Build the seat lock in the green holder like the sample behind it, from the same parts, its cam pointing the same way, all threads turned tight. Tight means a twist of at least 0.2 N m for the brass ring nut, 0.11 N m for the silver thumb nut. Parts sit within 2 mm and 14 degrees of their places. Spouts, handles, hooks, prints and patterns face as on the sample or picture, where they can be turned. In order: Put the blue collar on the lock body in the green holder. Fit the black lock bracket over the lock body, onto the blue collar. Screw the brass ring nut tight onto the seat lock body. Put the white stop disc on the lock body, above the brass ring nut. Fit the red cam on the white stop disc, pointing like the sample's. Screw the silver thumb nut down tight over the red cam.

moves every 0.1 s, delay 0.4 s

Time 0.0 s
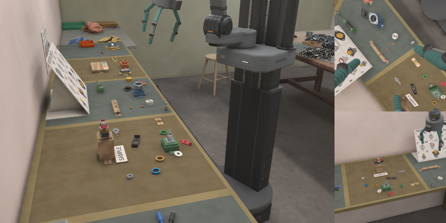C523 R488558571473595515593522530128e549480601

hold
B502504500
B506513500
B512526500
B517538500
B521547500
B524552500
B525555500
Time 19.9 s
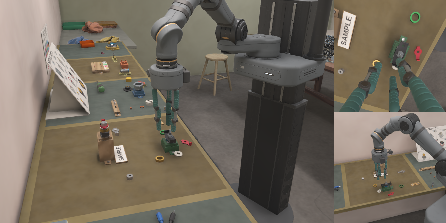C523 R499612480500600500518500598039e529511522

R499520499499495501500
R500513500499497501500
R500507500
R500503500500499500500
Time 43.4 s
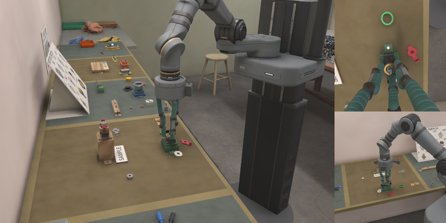C523 R502624491500600500566500575027e528510526

R500500500500532500500
R500500500500546500500
R500501500500553500500
R500501500500554500500
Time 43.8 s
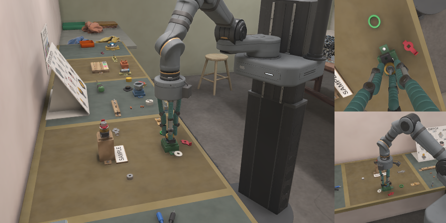C523 R502624491500600500583500556027e528509526

R500500500500553500500
R500500500500553500500
R500500500500554500500
R500500500500552500500
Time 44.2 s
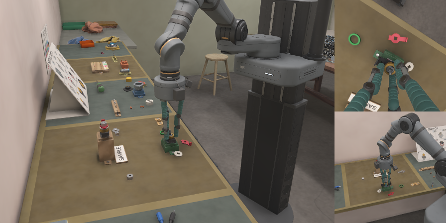C523 R502624491500600500599500487027e528509525

R501500500500539500500
R501500500500525500500
R500500500501519500500
R500500500501518500500
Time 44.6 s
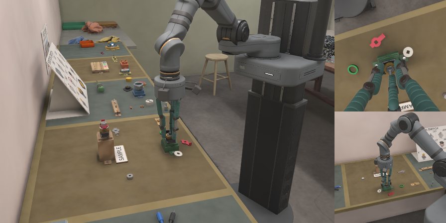C523 R502624491500600500559500419027e529508524

R500500501500517500500
R501501501500520500500
R500500501500533500500
R501500500500546500500
